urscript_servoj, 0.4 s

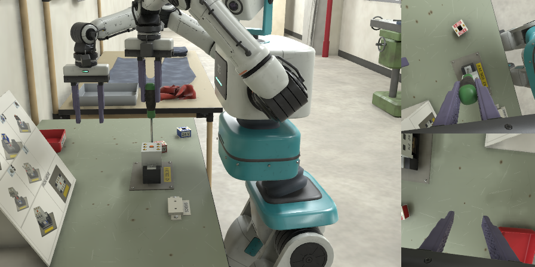R joints 122 33 -124 86 -62 79 -46, 514 -213 130, 0 0 -100, 100 -3 0, 58. L joints 140 -10 -109 83 144 -77 155, 327 -114 218, 0 1 -100, -98 21 0, 29. Torso joints 319. Base. Camera 332 1204 538, -11 -94 -31, -99 11 1
servoj([2.1373, 0.5831, -2.1576, 1.5063, -1.0821, 1.3774, -0.8088]) # right
rq_move(139) # right
servoj([2.4412, -0.1737, -1.8953, 1.4410, 2.5175, -1.3471, 2.6994]) # left
rq_move(198) # left
set_torso([0.319])
set_base([0.000, 0.000, 0.0000])

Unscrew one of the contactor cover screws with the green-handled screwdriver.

servoj([2.1373, 0.5836, -2.1579, 1.5074, -1.0827, 1.3764, -0.8082]) # right
servoj([2.3330, -0.1410, -1.7694, 1.4387, 2.3645, -1.4304, 2.1038]) # left
rq_move(217) # left
set_base([0.000, 0.000, -0.0003])
